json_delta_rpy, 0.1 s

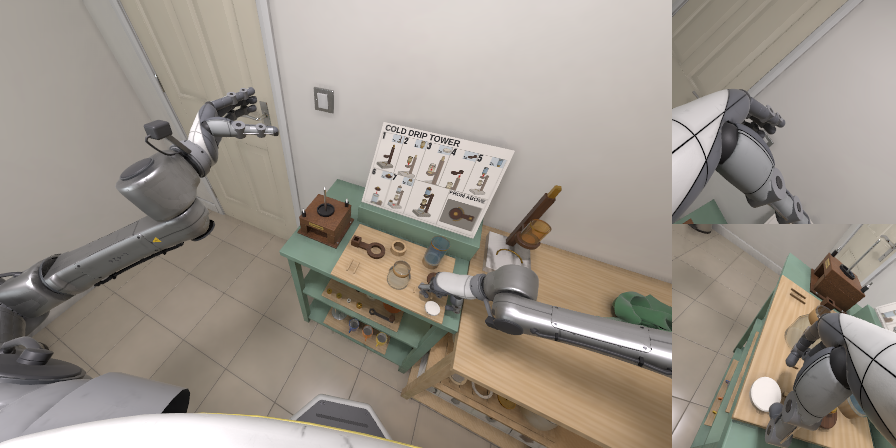R 482 -231 56, 0 0 -100, 45 89 0, 31, tips 14 18 123, 16 83 124, 7 47 80, -11 43 71. L 580 243 543, 64 -77 1, -76 -64 -14, 104, tips 9 10 133, 25 -112 135, 7 -113 135, -11 -113 131. Base. Camera 132 13 750, 66 11 -75, 17 -99 0

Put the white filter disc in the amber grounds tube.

{"right": {"position": {"x": 0.0, "y": 0.4, "z": -1.9}}}
